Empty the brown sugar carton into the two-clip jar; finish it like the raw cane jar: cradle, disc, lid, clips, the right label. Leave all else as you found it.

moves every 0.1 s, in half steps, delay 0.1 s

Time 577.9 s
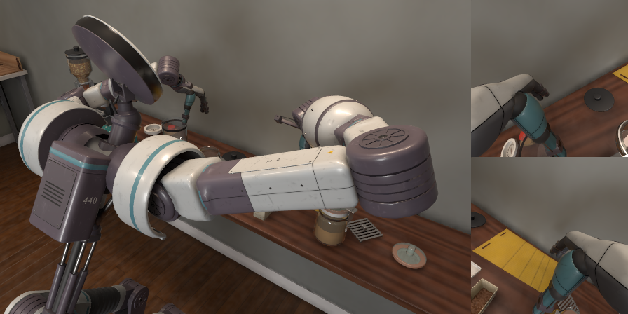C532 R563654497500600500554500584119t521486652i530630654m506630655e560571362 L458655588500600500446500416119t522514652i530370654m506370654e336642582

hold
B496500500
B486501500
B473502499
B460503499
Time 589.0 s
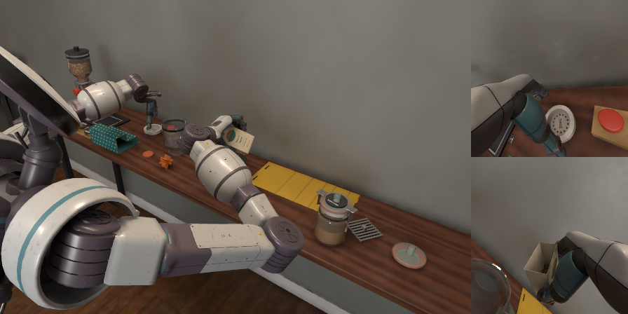C532 R501659546555573541533436569073t522511654i530604655m506604654e529668416 L396689646500600500502500400119t522514652i530370654m506370654e314648538

R489500500499500484500
R482502501499500476500
R479502501498500469500
R479502501498500466500e498490516
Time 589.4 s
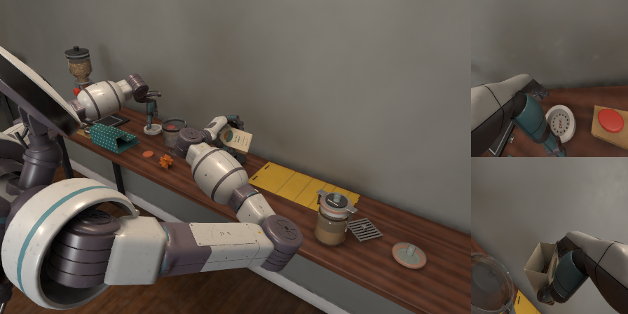C532 R498659546566563540522432570073t522511654i530604655m506604654e528668418 L396689646500600500502500400119t522514652i530370654m506370654e314648538

R477502502498500463500e498488516
R476500501498500463500e497490517
R476496501500500465500e497490517
R476498501498500466500e495490515
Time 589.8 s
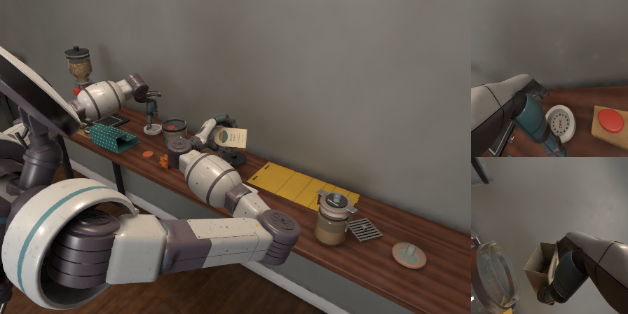C532 R494659546581543540503429570073t522511654i530604655m506604654e528666421 L396689646500600500502500400119t522514652i530370654m506370654e314648538

R479496501498500469500e497490514
R484496501498500474500e498492510
R489498500498500480500e498494507
R490496501499500482500e498492507
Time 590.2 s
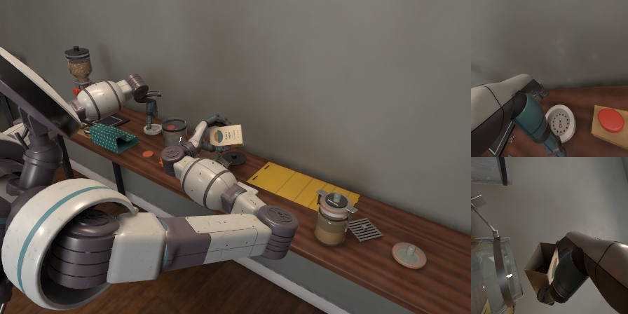C532 R491657546588527540489431571073t522511654i530604655m506604654e527664424 L396689646500600500502500400119t522514652i530370654m506370654e314648538

R490498501499500484500e498494507
R490498501500500486500e500494506
R492496500500500486500
R492498500498500486500
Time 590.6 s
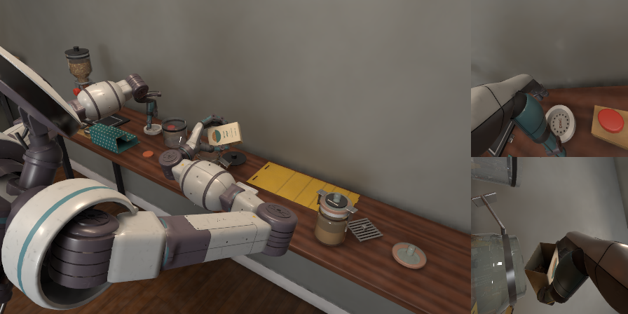C532 R489656547590516539481433571073t522511654i530604655m506604654e527663425 L396689646500600500502500400119t522514652i530370654m506370654e314648538

R492498500499500487500
R492498500499500487500
R492498500499500487500
R493498501500500489500
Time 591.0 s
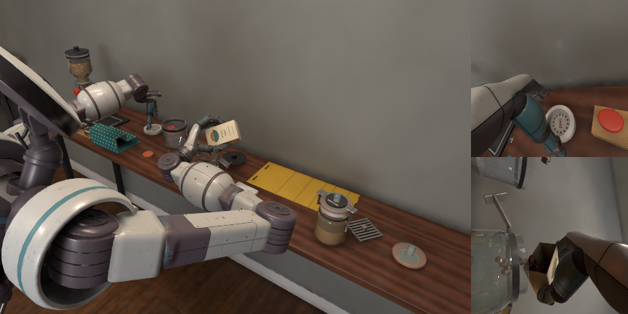C532 R487655547592508539474436572073t522511654i530604655m506604654e527662426 L396689646500600500502500400119t522514652i530370654m506370654e314648538

R493500501499500490500
R494500500499500490500
R494498500500500489500
R494498500500500489500
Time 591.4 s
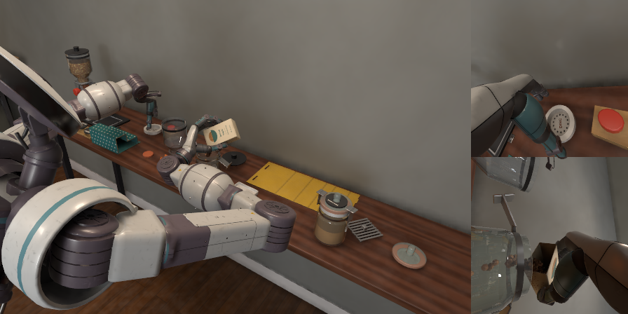C532 R485655547592501539470438572073t522511654i530604655m506604654e526662427 L396689646500600500502500400119t522514652i530370654m506370654e314648538

R494500500499500490500
R493500501499500490500e501490504
R493498501499500490500
R492498500500500489500
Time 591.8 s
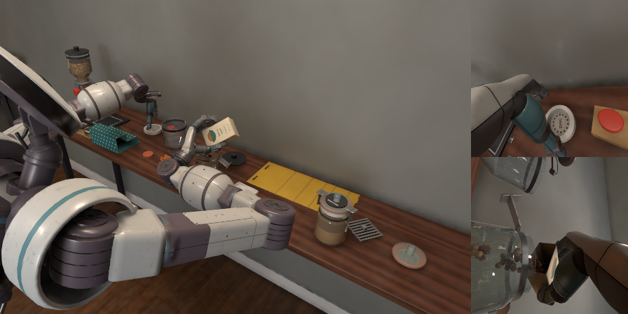C532 R484654547592493539465441573073t522511654i530604655m506604654e526660428 L396688646500600500502500400119t522514652i530370654m506370654e314648538

R492502500500500489500
R492500500499500487500
R492500500499500487500
R489502500499500487500
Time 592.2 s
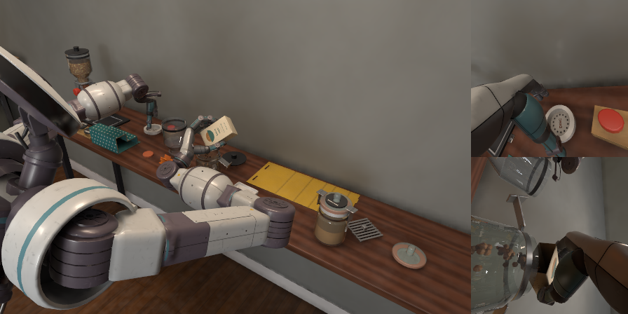C532 R482654547591486539460444573073t522511654i530604655m506604654e526660428 L396689646500600500502500400119t522514652i530370654m506370654e314648538

R487502501500500486500
R489500503499500484500e501488507
R490502501499500484500e501486507
R489500500500500486500
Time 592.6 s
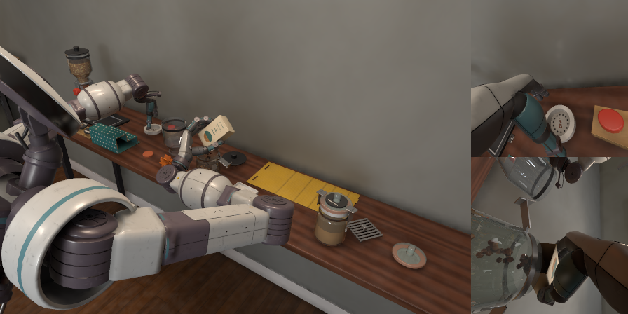C532 R479654547588475539453450573073t522511654i530604655m506604654e526658430 L396689646500600500502500400119t522514652i530370654m506370654e314648538

R487502501498500486500
R487500501499500484500
R489502500500500486500
R492502500499500487500
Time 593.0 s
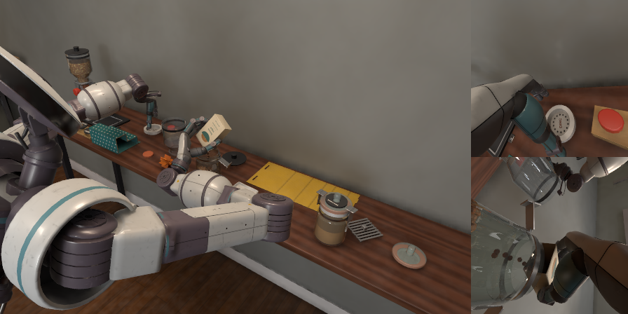C532 R477654547585466540449455573073t522511654i530604655m506604654e526657430 L396689646500600500502500400119t522514652i530370654m506370654e314648538

R493500501499500490500
R496500501499500493500
R497500500500500494500
hold
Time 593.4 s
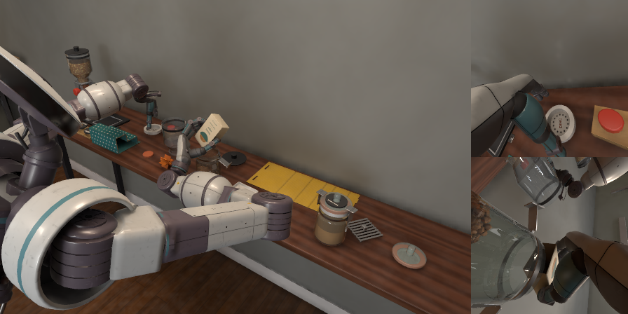C532 R475654547583460540445459573073t522511654i530604655m506604654e526656431 L396689646500600500502500400119t522514652i530370654m506370654e314648538

hold
hold
hold
hold
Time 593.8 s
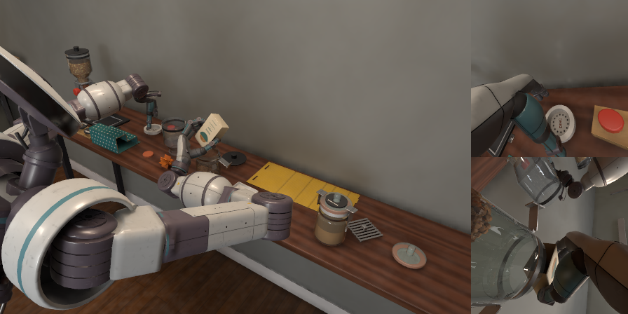C532 R475654547583460540445459573073t522511654i530604655m506604654e526656431 L396689646500600500502500400119t522514652i530370654m506370654e314648538

hold
hold
L501514499t500499500i500501500m500501500
L503530497t500496501i500504501m500505500
